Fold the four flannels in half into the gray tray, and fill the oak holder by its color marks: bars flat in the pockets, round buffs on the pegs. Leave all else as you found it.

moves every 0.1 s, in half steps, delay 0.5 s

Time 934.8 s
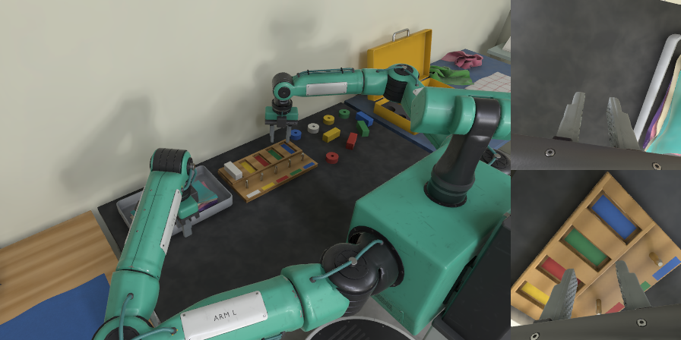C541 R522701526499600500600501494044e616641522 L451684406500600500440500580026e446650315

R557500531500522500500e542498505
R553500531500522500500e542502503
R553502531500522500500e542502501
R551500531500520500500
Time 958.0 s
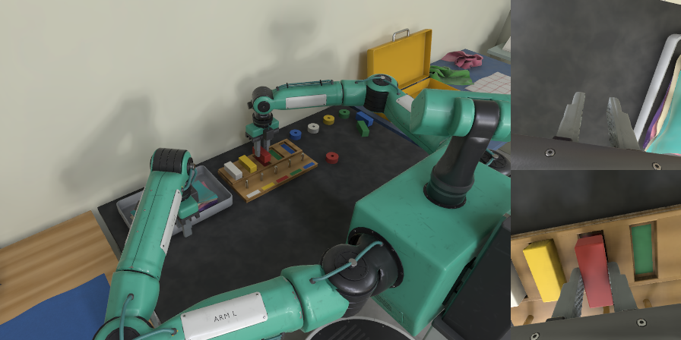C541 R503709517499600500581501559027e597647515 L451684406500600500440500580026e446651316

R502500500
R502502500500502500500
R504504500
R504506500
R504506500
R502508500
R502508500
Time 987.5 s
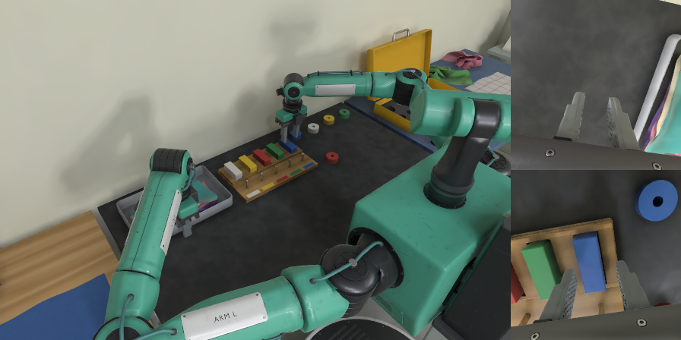C541 R532705540500600500580500560048e624645524 L451684406500600500440500580026e446651316

R549504559
R547510557500500500503
R541518549
R535526539
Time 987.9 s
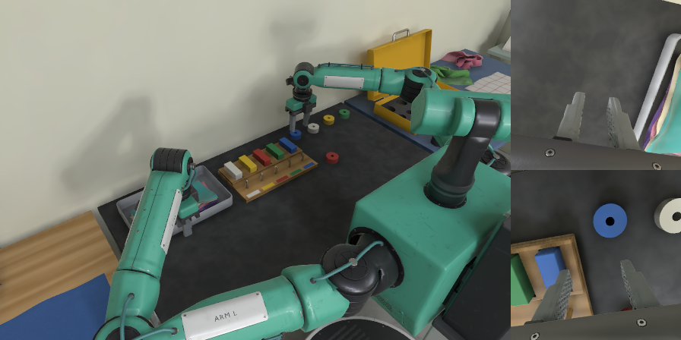C541 R542703552500600500580500560056e633644525 L451684406500600500440500580026e446651316

R527530531
R520530524
R512518512
R506504502502500500503
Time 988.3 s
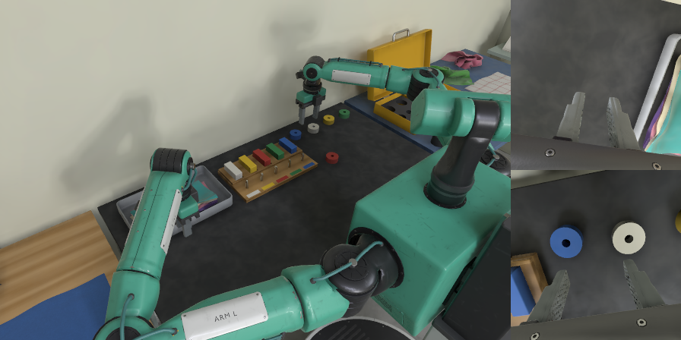C541 R552705565500600500580501560062e637647525 L451684406500600500440500580026e446651316

hold
hold
hold
hold
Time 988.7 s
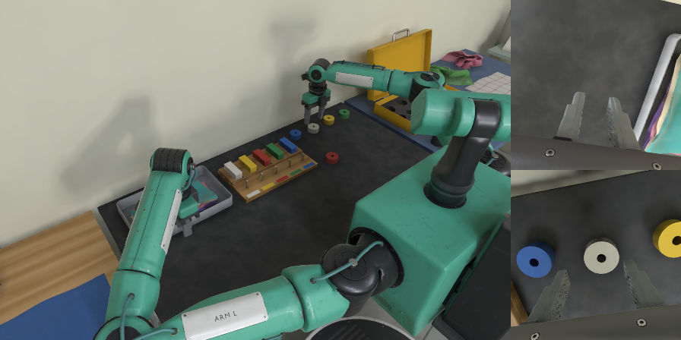C541 R557711571500600500580500560062e639650525 L451684406500600500440500580026e446651316

R502502500
R502508500
R502516500e492506500
R502522500e492508500
R504524500498500500500e490508500
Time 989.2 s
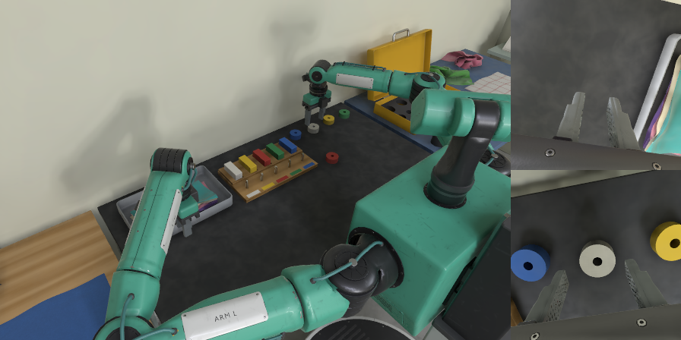C541 R557711571500600500580500560065e639650525 L451684406500600500440500580026e446651316

R504526500
R502524500
R502520498
R502510498
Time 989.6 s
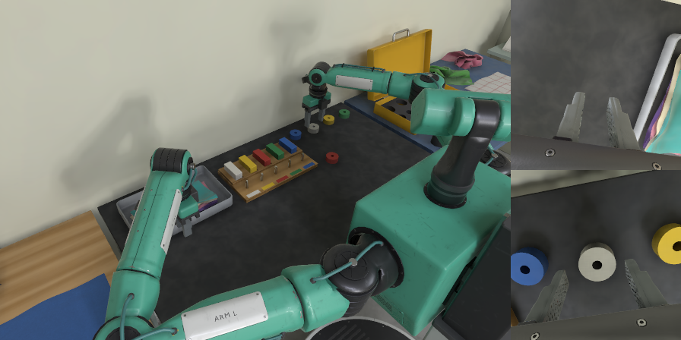C541 R557715572500600500580500560065e639651525 L451684406500600500440500580026e446651316

hold
hold
R502498500500500500494
hold
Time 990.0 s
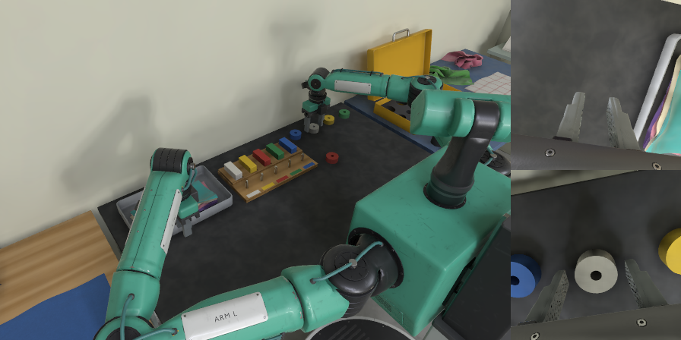C541 R557720572500600499580500560065e638653525 L451684406500600500440500580026e446651316

R502498498500500500494
hold
R502498498500500500494
hold
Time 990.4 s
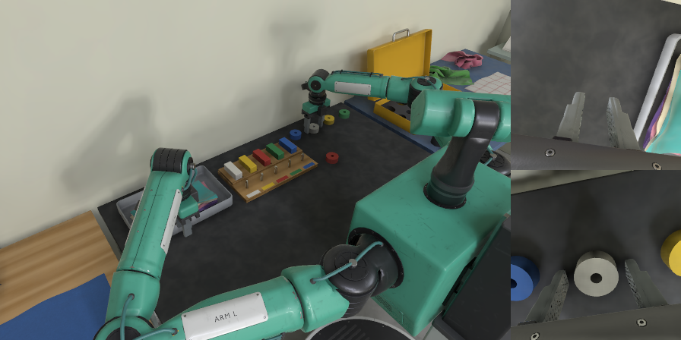C541 R558721572500600500580500560059e638653525 L451684406500600500440500580026e446651316

R502498500500500502494
hold
R502498498500500500494
hold
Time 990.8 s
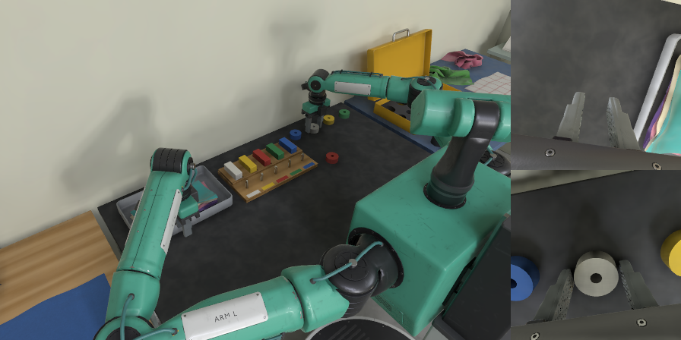C541 R558721572500600499580500560047e638653525 L451684406500600500440500580026e446651316

hold
R502498500500500500494
R502498500500500500494
hold
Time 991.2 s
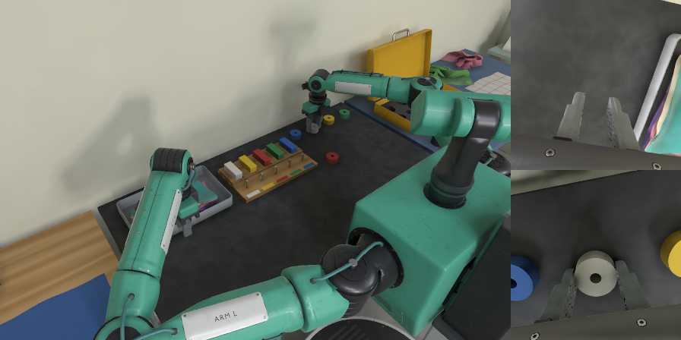C541 R558721572500600499580501560042e638653525 L452684406500600500440500580026e446651316

R502498498500500500504
hold
hold
R502498498502500500508
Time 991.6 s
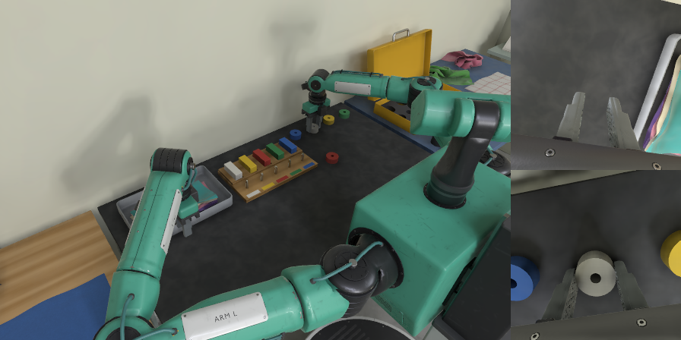C541 R558721572500600499580500560040e638653525 L451684406500600500440500580026e446651316

hold
R502498500
R502498500500500500508
hold
R502498498500500500508
hold
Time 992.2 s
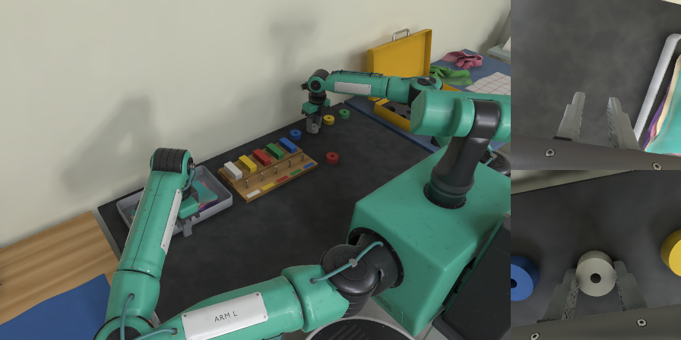C541 R557721572500600500580500560040e638653525 L451684406500600500440500580026e446651316

hold
R502482500500500502508
R502464498
R502454496500498500500
R498454494500494500500
R490452484500492500500
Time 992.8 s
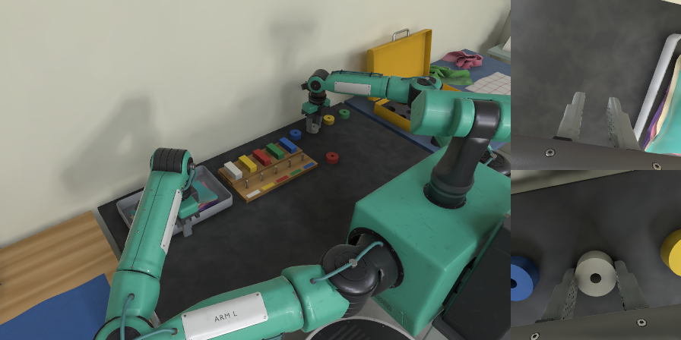C541 R558721572500600500580500560042e638653525 L451684406500600500440500580026e446651316

R483450472500490500500
R475454462500490500500e484476498
R471466457498490500500e478480498
R467480453500488500500
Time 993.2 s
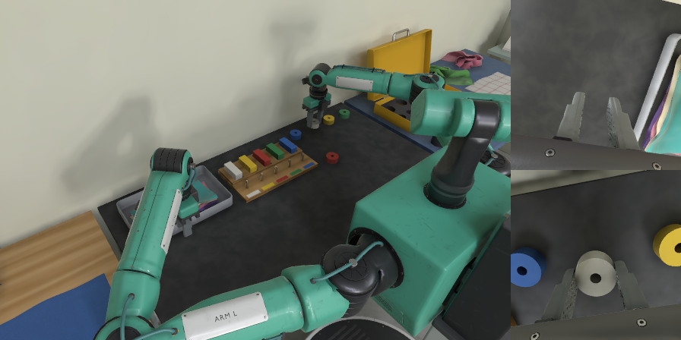C541 R557712571500600500579500562042e639650525 L452684406500600500440500580026e446651316

R465490449500486500500
R463492445500486500500
R459492439500486500500
R455494435500486500500e462496497
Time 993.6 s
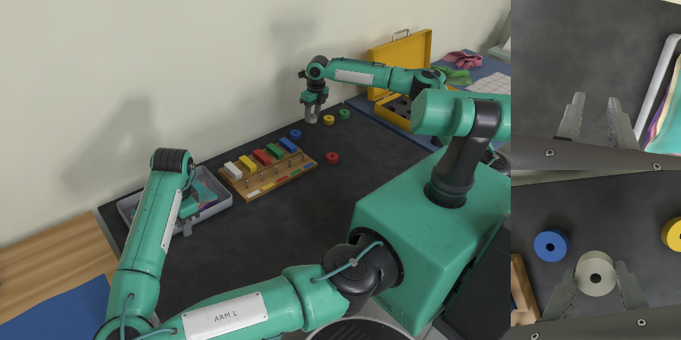C541 R552703564500600500574500567042e637645525 L451684406500600500440500580026e446651316

R453494433498486500500e460492495
R451494429498484500500e458492493
R451496427500484500500
R449496427500484502500
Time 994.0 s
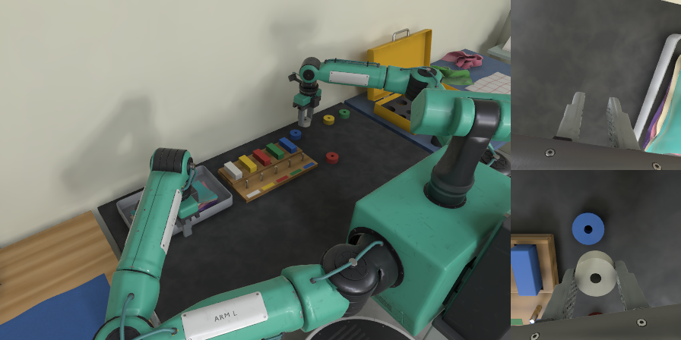C541 R543702552500600500566500575042e633644525 L451684406500600500440500580026e446651316

R451496429500484502500
R451498429500484500500
R453500431500484500500e444494485
R455500433500484500500
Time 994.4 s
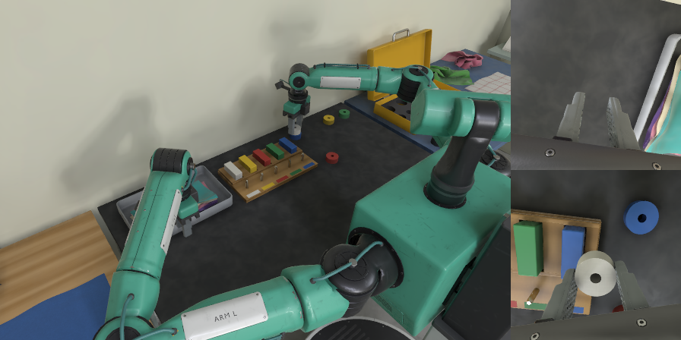C541 R531701537500600500557500582042e624643523 L451684406500600500440500580026e446651316

R455498433500484502500
R455500435498484502500
R457502437498484500500
R459504439500486500500
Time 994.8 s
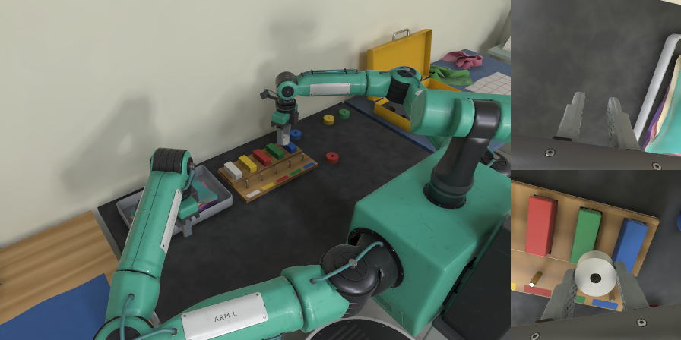C541 R520701521500600500547500588042e613642521 L451684406500600500440500580026e446651316

R459502441500486502500e450498477
R463502445500486502500
R467502449500488500500
R467506451500488500500
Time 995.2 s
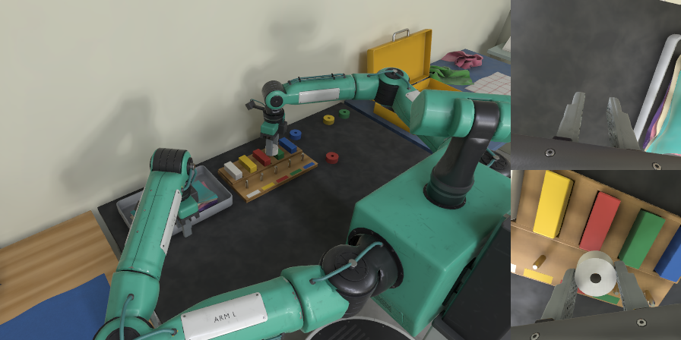C541 R509701507500600499536501593042e602643517 L451684406500600500440500580026e446651316

R469506457500488502500
R473508459500490502500
R477510462500490500500
R479512466500492500500
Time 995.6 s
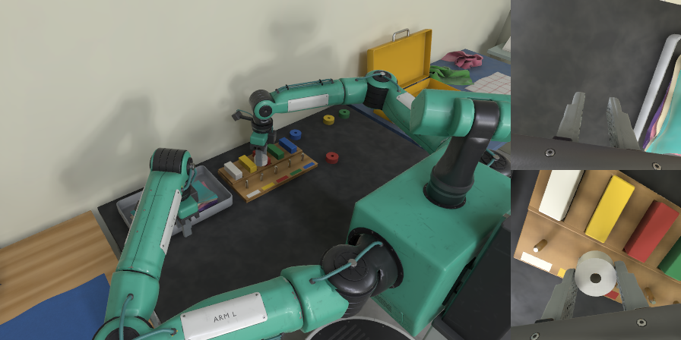C541 R500702495500600499526501597042e592643512 L451684406500600500440500580026e446651316

R481512472500494500500
R490508482
R500502494500498502500e490498494
hold
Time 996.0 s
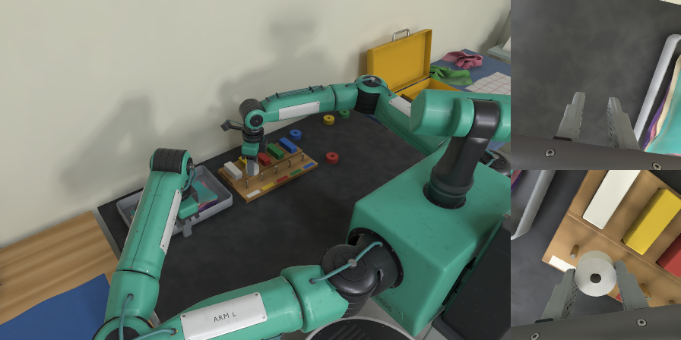C541 R493705485500600499517501599042e584645508 L451684406500600500440500580026e446651316

hold
hold
hold
R502500500500500500500
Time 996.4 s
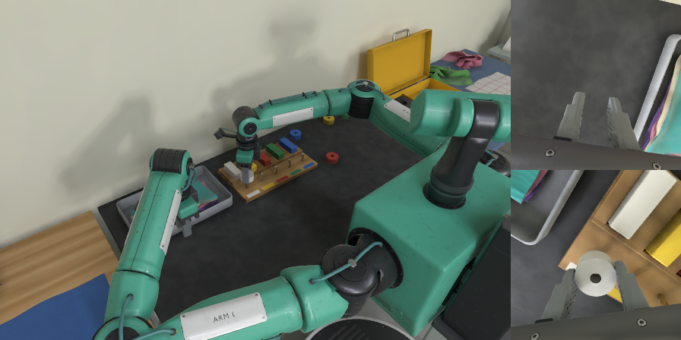C541 R490707482500600499515501599042e581646506 L451684406500600500440500580026e446651316

R502502500
R502504498
R502504498
R502506500
R502508500
R502510500
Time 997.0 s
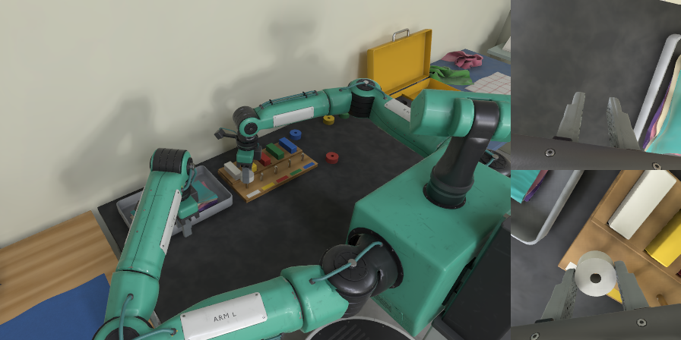C541 R490707482500600499514501599042e581646506 L451684406500600500440500580026e446651316

R502510500
R502510500
R504510500
R504512500
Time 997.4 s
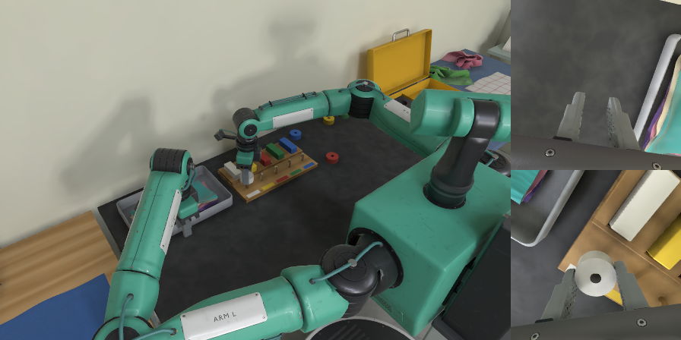C541 R490708482500600499514501599042e581647506 L451684406500600500440500580026e446651316

R502512500
R502512500
R502512498
R504512498
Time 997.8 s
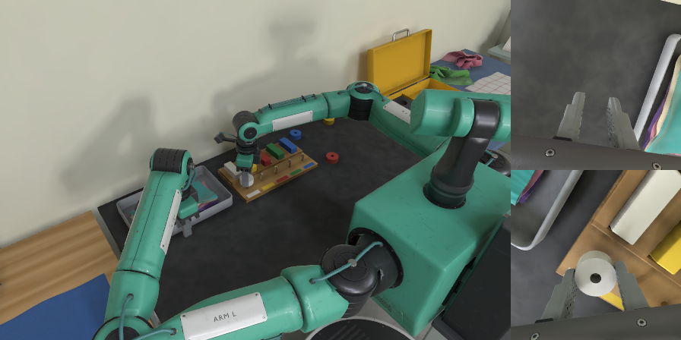C541 R490712482500600499514501599042e581648506 L451684406500600500440500580026e446651316

R504510500
R502508500
R502504500
hold
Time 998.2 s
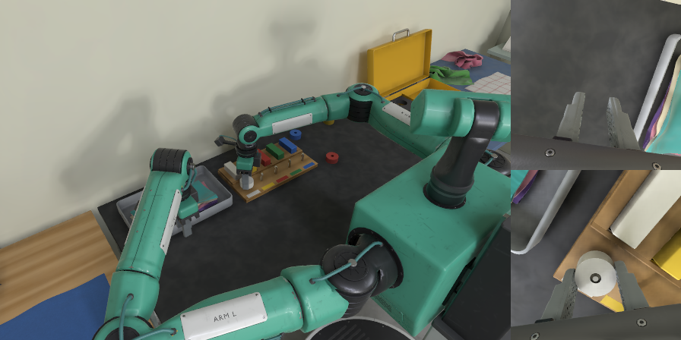C541 R490714482500600499514501599042e581650506 L451684406500600500440500580026e446651316

hold
R504500500500500500512
hold
hold
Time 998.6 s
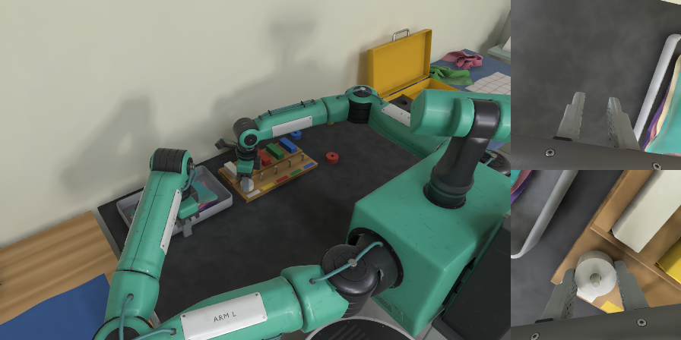C541 R490717481500600499514501599042e580651506 L451684406500600500440500580026e446651316

hold
hold
hold
R502478500
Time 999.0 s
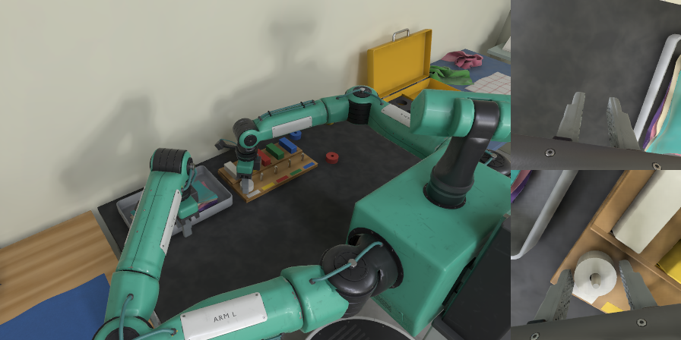C541 R490717482500600499514501599054e581652506 L451684406500600500440500580026e446651316

R502460500
R504454500500502500500e496474496
R506460502500506500500e500476498
R514464514500506500500e512478506
R525468528500506500500e520488514
R535476541500508500500e532492521
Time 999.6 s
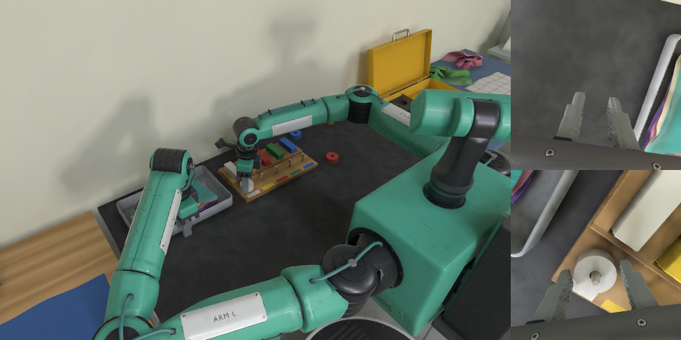C541 R490713482500600499515501599054e581650506 L451684406500600500440500580026e446651316

R543482549500510500500e541492525
R545486551500510500500e542494525
R543492549500510500503e540500523
R543494551500510500500e544500523
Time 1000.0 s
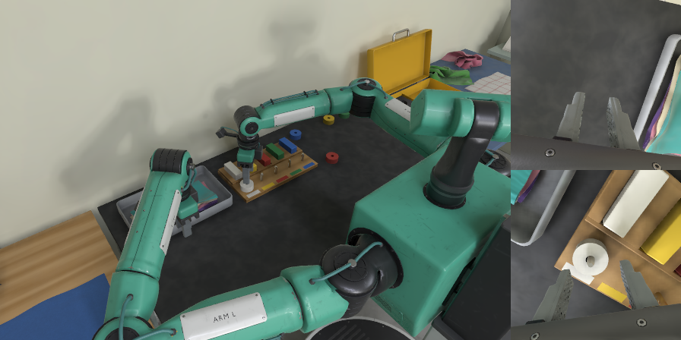C541 R493705485500600499519501598054e584645507 L451684406500600500440500580026e446651316

R547494555500510500500e546500523
R551494559500512500500e550500523
R553496561500512500500e548504521
R553496563500512500500e550502519
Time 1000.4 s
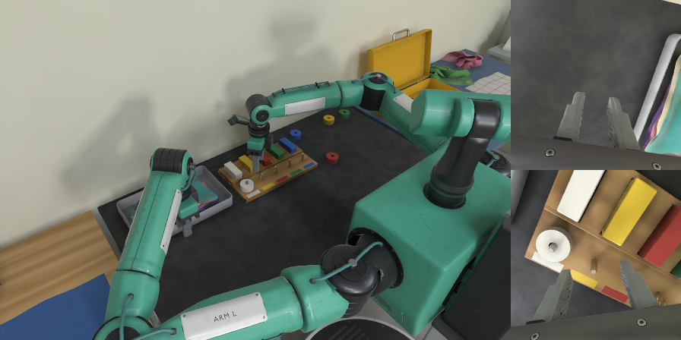C541 R502703496500600499526501597055e594643513 L451684406500600500440500580026e446651316

R553496563500512500500e550500517
R555494565500512500500
R557496567500514498500
R557496567500514498500
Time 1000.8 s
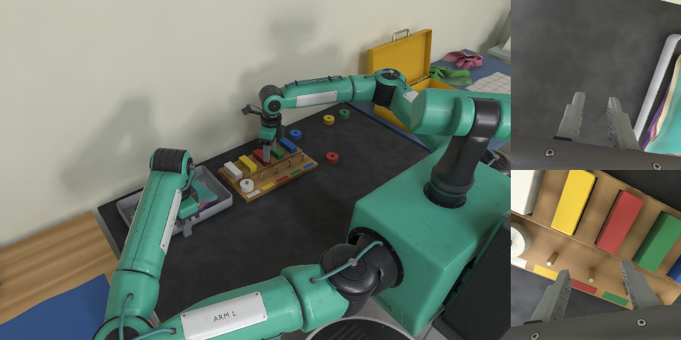C541 R512702509500600499534501594057e606643518 L451684406500600500440500580026e446651316

R555498567500514500503
R557498567502514500500e546498507
R557498567502514500500e546496505
R555496567500514500500e540504505
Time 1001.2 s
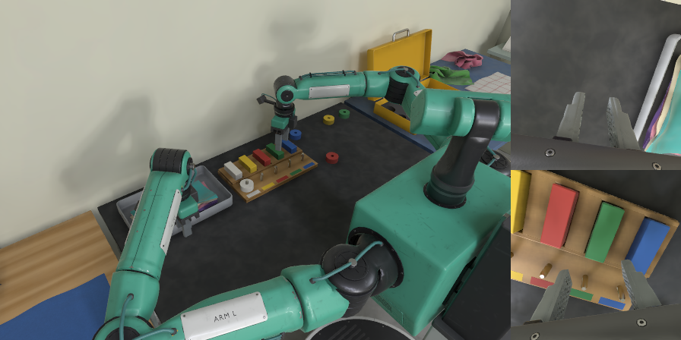C541 R524701523500600499543501590057e618643522 L451684406500600500440500580026e446651316

R557500569500514500500e536506505
R557502569500514500500e536506503
R557500567500512500500e534504501
R555500563500512500500
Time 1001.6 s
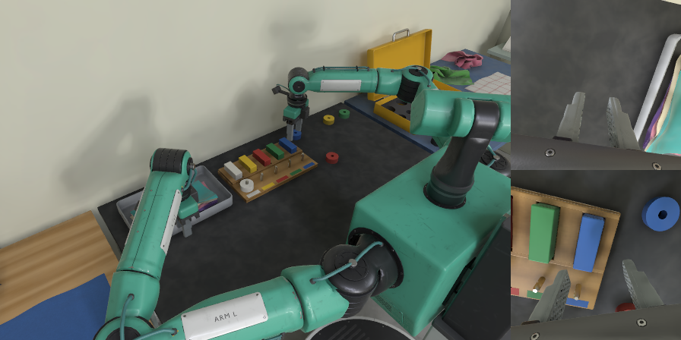C541 R536701538500600500553500585060e629643524 L451684406500600500440500580026e446651316

R553500563502514500500
R549500561502512500500
R549502559500512500500
R547504553500512500500
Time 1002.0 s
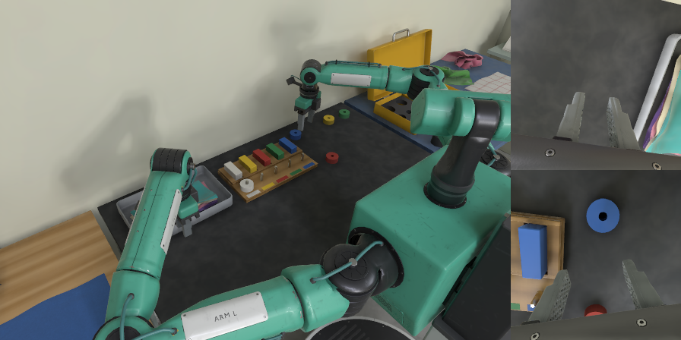C541 R548702553500600499561501579060e638644525 L451684406500600500440500580026e446651316

R543504549502512500503e510500500
R539502547502510500500
R537502543500510500500
R535508539500510500500
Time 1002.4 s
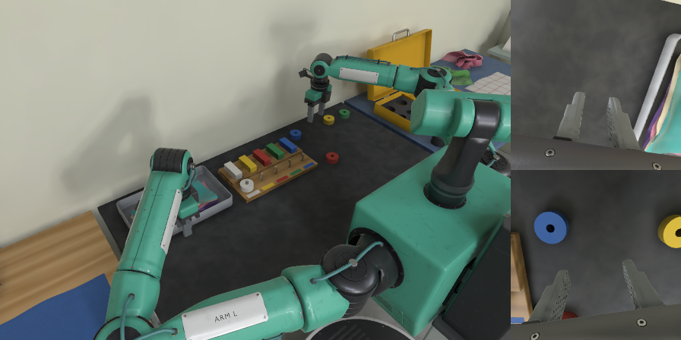C541 R559702567500600499568501573060e643646525 L451684406500600500440500580026e446651316

R531510535500508500500
R529518531502508500500
R525526528502508500500
R520528524500506500500
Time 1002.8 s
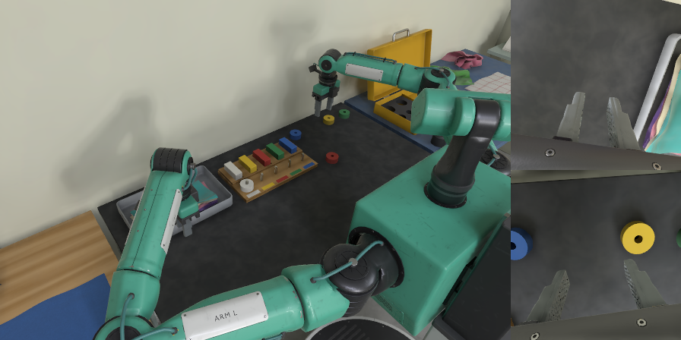C541 R569703578500600499575501566063e646646525 L452684406500600500440500580026e446651316

R518526520500506500500
R510514512
R504504502
hold
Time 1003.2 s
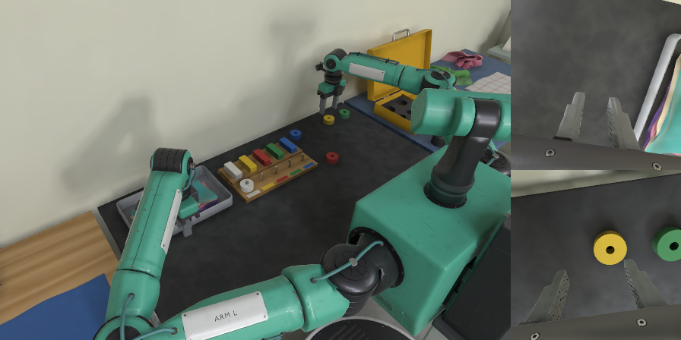C541 R574707585500600500578500562063e646649525 L452684406500600500440500580026e446651316

R502498498
hold
R502502498
R502508498
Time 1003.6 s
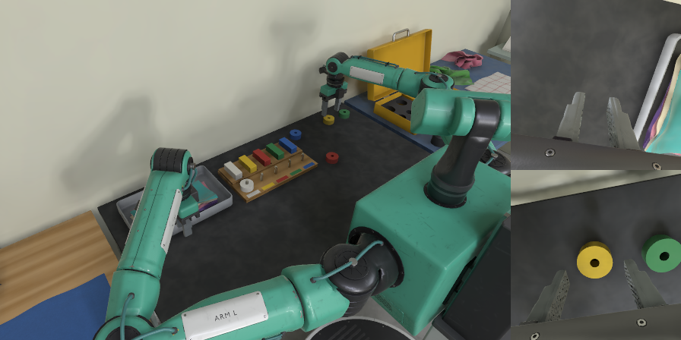C541 R576711588500600500580500560063e646651525 L452684406500600500440500580026e446651316

R502516498
R502520498e492502500
R502524496e494504500
R500524496
R502526498
